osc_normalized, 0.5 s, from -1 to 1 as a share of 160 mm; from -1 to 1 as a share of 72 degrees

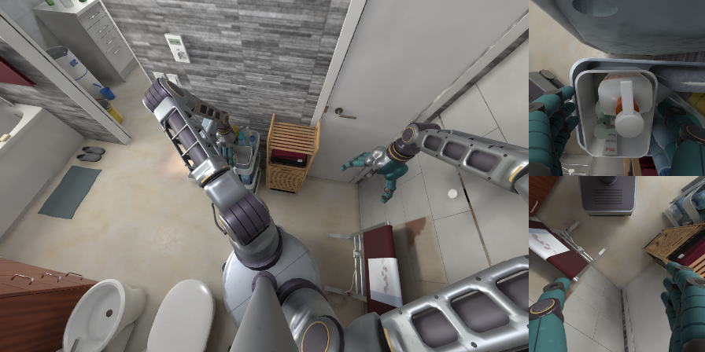R 647 84 1119, 0 0 -100, 0 100 0, 202, tips 0 -119 232, 37 116 235, 0 116 235, -37 116 235. L 225 833 808, -1 -3 -100, 68 73 -3, 181, tips 0 105 232, 37 -102 234, 0 -105 233, -37 -102 235. Camera 10 57 1923, 25 37 -89, 83 -56 0

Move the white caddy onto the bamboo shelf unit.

[0.000, 0.003, 0.000, 0.000, 0.000, 0.000, -1.00, 0.000, 0.000, 0.000, 0.000, 0.000, 0.000, 0.000, 0.000, 0.000, 0.000, 0.000, 0.000, 0.002, -0.001, -0.036, 0.000, 0.000, 0.000, -0.69, 0.000, 0.000, 0.000, 0.000, 0.000, 0.000, 0.000, 0.022, 0.009, 0.000, 0.000, 0.000]
